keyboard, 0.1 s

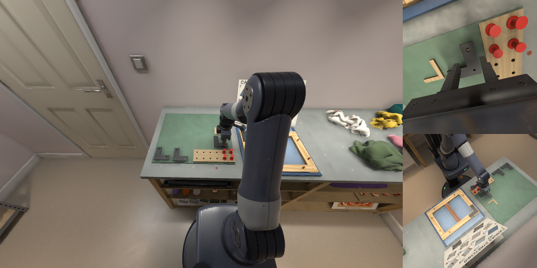R 126 620 483, 0 100 1, -2 1 -100, 42. Base. Camera 682, 0 76 65, 100 0 0

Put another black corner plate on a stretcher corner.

-
